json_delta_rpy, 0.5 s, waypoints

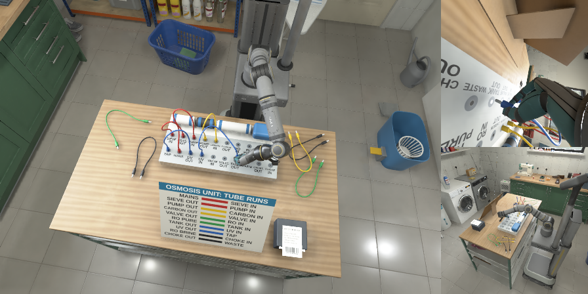R 561 -40 91, -49 -49 -72, 70 -71 1, 3, tips 16 29 105, 13 50 105, 6 38 53. Base. Camera 1078 -64 1191, -45 -5 -89, -14 99 2

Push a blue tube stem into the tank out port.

{"arm": {"position": {"x": -6.0, "y": -1.9, "z": -4.7}, "rotation": {"roll": 0.8, "pitch": 0.4, "yaw": 0.1}, "grip": 0.00, "thumb": {"thumb_x": 0.8, "thumb_y": 10.8, "thumb_z": -3.3}, "index": {"index_x": 1.4, "index_y": -10.9, "index_z": -3.8}, "middle": {"middle_x": 0.0, "middle_y": -0.5, "middle_z": 0.3}}, "base": {"forward": 0.2, "left": -0.3, "turn_left": 0.0}}
